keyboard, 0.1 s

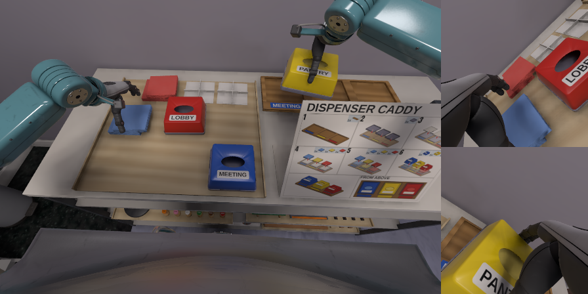R 275 340 485, 9 100 1, 35 -4 94, 96, tips 14 -23 117, 21 115 119, 5 115 120. L -282 434 385, 0 100 0, -4 0 -100, 96, tips 15 28 113, 21 -121 114, 4 -122 115. Base. Camera 565, 0 86 51, 100 0 0

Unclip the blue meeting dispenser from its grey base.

R> d23 r1 s1 e1
